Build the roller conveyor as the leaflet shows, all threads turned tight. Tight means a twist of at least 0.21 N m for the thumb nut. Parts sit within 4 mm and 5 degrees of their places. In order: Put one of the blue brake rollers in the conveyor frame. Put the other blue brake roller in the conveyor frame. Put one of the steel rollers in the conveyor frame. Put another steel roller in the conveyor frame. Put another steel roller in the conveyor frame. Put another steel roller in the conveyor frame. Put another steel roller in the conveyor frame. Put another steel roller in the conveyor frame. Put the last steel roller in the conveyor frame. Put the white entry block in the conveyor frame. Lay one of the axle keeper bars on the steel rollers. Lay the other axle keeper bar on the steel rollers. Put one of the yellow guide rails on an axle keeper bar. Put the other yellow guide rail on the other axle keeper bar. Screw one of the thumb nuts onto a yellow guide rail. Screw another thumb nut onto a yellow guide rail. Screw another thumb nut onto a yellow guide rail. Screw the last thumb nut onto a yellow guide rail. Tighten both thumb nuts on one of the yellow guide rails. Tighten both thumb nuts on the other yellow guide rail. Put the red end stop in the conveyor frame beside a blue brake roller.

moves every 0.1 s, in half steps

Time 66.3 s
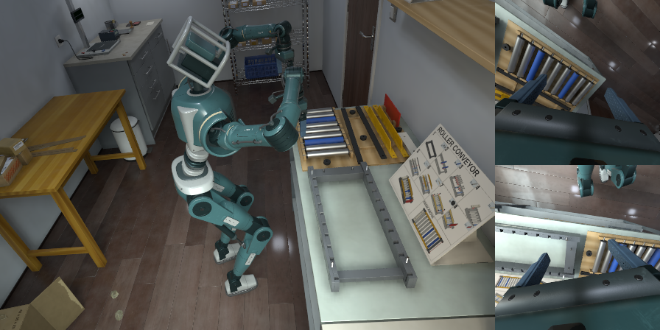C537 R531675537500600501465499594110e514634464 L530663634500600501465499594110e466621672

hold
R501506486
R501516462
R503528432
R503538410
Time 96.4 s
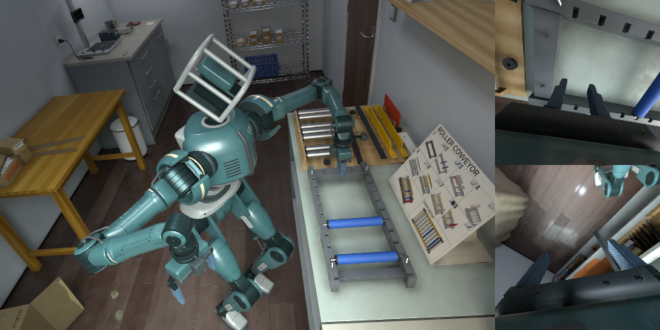C537 R448695383501600500560500580110e381671396 L572716515502600500499500400039e565661587

L495502627
L496502629
L496502629
L496500629
L495500627e382516567
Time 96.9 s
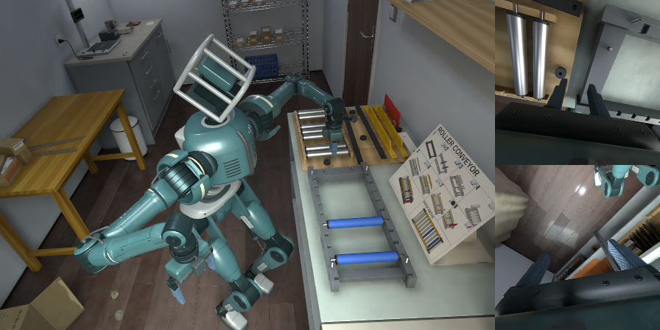C537 R448695383501600500560500580110e381671396 L571716549502600501499501400039e539664614

L496506619e388520554
L497514600
L498522576
L499528547
L500524520
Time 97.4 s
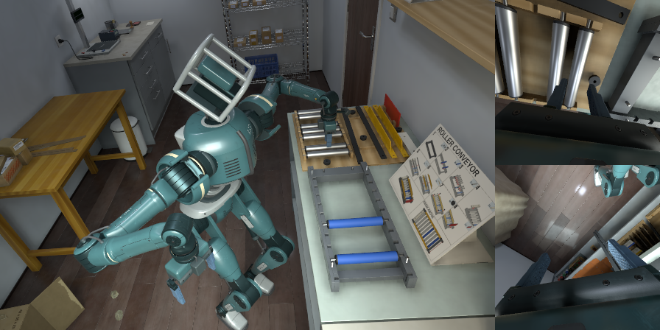C537 R448695383501600500560500580110e381671396 L570721570501600501499501400039e517667623

L501512508
L500504502500500500500
hold
L500500498
hold
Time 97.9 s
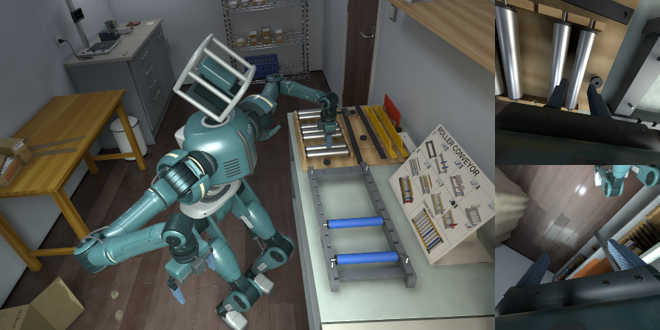C537 R448695383501600500560500580110e381671396 L570722570501600501499501400039e516667623

hold
hold
L500520500
L500542498
L502554498e506500499
L502554500e506504499
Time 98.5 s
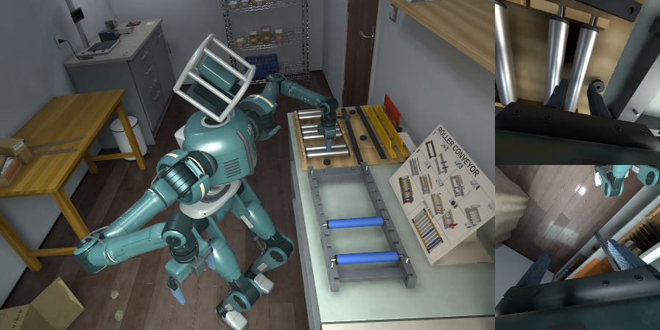C537 R448695383501600500560500580110e381671396 L570729570501600501499501400039e517666623

L500546500
L500532500
L500516500
L500506500
hold
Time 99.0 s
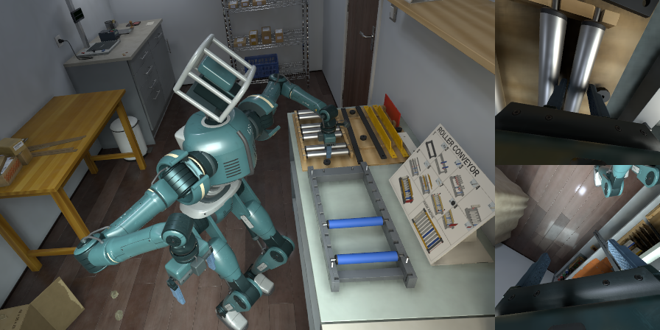C537 R448694383501600500560500580110e381671396 L570737570501600501499501400039e519666622

hold
hold
L500500500500500500461
hold
hold
hold
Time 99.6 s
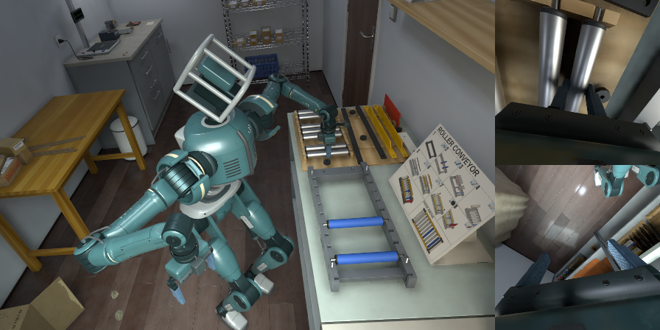C537 R448695383501600500560500580110e381671396 L570737570501600501499501400031e518666622

L500486500
L500460500
L501430494
L501406484e504510499
L502412455
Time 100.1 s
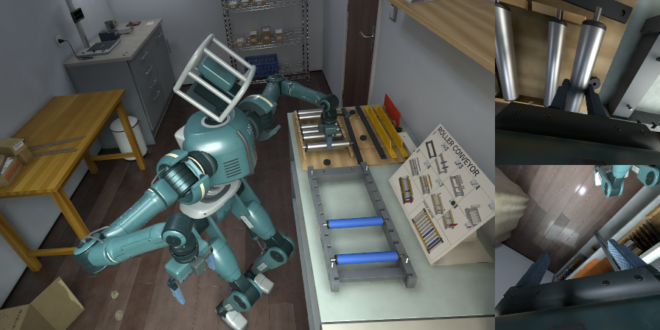C537 R448694383501600500560500580110e381671396 L570724568501600501499501400031e518667622

L502440414
L502472384
L502490371
L502498369
L504500371
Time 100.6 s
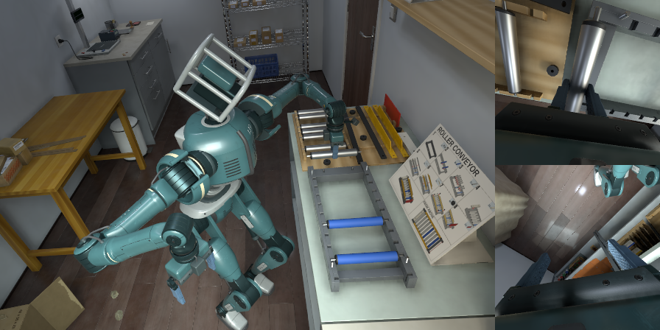C537 R448694383501600500560500580110e381671396 L571715536501600501499501400031e545663610

L504498371
L504498371e593482391
L504498369e583480380
L504498371
L504498369
